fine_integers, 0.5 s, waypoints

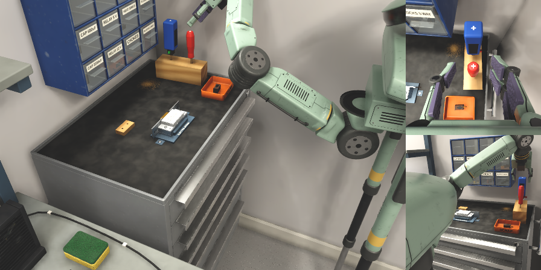R 814 -263 247, 64 -1 -76, -1 -100 0, 62. Base. Camera 347 948 734, 27 -74 -61, -94 -34 0
81374,-26314,24713,29474,-144,10762,6152,0,0,0

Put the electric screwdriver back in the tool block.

81186,-26383,24713,29612,-155,10595,6155,-6,10,3
